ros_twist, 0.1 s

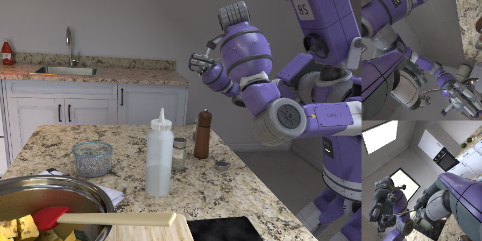R 444 -152 1245, -43 90 -2, 89 43 16, 0, tips 14 42 124, 23 50 125, 6 52 124, -10 43 55. L 406 -107 1294, 13 -98 -12, 83 4 55, 26, tips 15 -27 124, 24 -67 125, 6 -67 125, -10 -40 66. Camera 697 848 1353, -15 -94 -30, -99 13 8

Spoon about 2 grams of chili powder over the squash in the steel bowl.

right_twist: {linear: {x: 0.000, y: 0.000, z: 0.000}, angular: {x: 0.00, y: 0.00, z: 0.00}}
right_gripper: {position: 0.000}
right_thumb: {thumb_x: 0.000, thumb_y: 0.000, thumb_z: 0.000}
right_index: {index_x: 0.000, index_y: 0.000, index_z: 0.000}
right_middle: {middle_x: 0.000, middle_y: 0.000, middle_z: 0.000}
right_ring: {ring_x: 0.000, ring_y: 0.000, ring_z: 0.000}
left_twist: {linear: {x: -0.006, y: -0.017, z: -0.021}, angular: {x: -0.22, y: -0.53, z: -0.20}}
left_gripper: {position: 0.026}
left_thumb: {thumb_x: 0.000, thumb_y: 0.000, thumb_z: 0.000}
left_index: {index_x: 0.000, index_y: 0.000, index_z: 0.000}
left_middle: {middle_x: 0.000, middle_y: 0.000, middle_z: 0.000}
left_ring: {ring_x: 0.000, ring_y: 0.000, ring_z: 0.000}
